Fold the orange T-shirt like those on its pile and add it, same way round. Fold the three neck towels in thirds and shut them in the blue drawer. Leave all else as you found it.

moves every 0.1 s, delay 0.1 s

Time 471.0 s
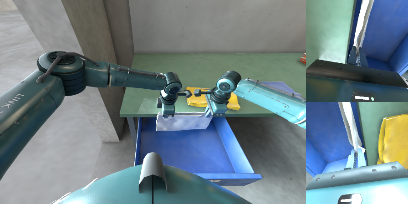C544 R565616342500599512501488599007e615561280 L515616343499599513499513401006e447538314 E500545

hold
hold
hold
hold
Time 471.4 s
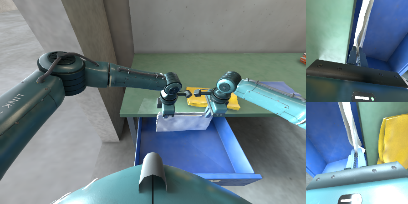C544 R565616342500599513501487599007e616561279 L515616343499599513499513401006e447538314 E500545

hold
R501499501
hold
hold
hold
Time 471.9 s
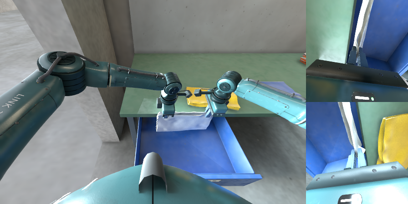C544 R565615342500599513501487599007e616561279 L515616343499599513499513401006e447538314 E500545

hold
hold
R500503500 L500502500501500500500
R500506500 L500506500
R500509499 L500510499
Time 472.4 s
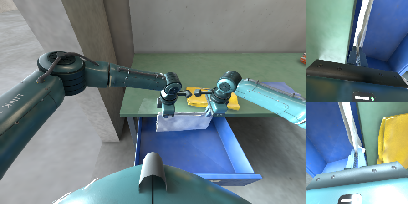C544 R565616342500599513501487599007e615562279 L515616343499599514499514401006e447539314 E500545

R500512499501500500500 L500512499501500500500
R500516499502500500500 L499515499
R500519498 L499517499502500499500
R500519497502500499500 L500518497502499499500
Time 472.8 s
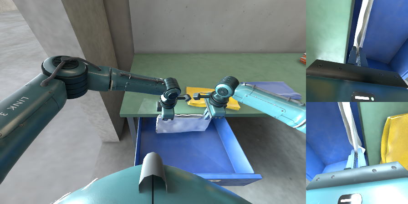C544 R565622342500599515501485599007e615564278 L515622342500599515499515401006e448542314 E500545

R500519495503500499500 L500519495502499500500
R500517492503500500500 L500517492503500500500
R501515489503500500500 L500515489503500500500e503504500
R501514488503499500500 L500514488503500500500e503502500
